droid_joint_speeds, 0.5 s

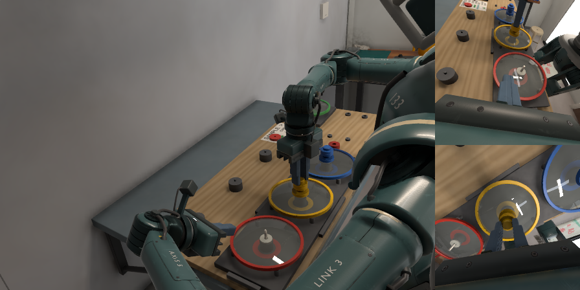R joints 85 18 -86 116 -93 95 -65, 327 -5 964, 0 0 -100, -29 -96 0, 20. L joints 46 71 -56 101 -47 76 -86, 382 232 958, -18 -82 -54, -98 21 0, 0. Torso joints 399. Base. Camera 17 674 1478, 56 -68 -48, -81 -58 -12

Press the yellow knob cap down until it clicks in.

[0.01, 0.00, 0.01, 0.01, 0.01, 0.01, 0.01, 0.68, 0.00, 0.00, 0.00, 0.00, 0.00, 0.00, 0.00, 1.00, 0.000, 0.000, 0.000, 0.000]
